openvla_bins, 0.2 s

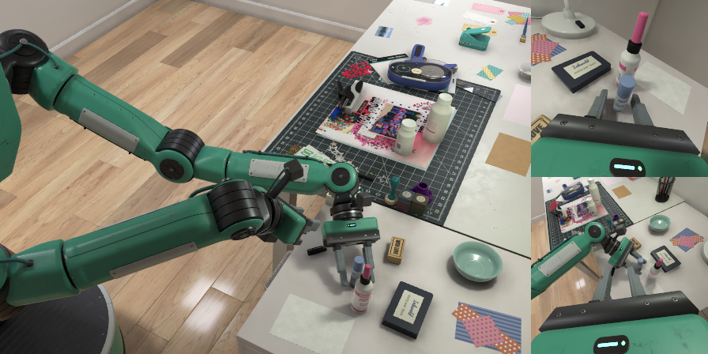R 71 75 1015, 56 13 82, 68 49 -54, 30. L 187 207 1147, 11 95 -30, -99 8 -10, 44. Camera 946, 1 -74 -67

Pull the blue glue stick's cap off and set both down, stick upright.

128 128 128 128 128 128 70 128 129 128 128 128 128 103
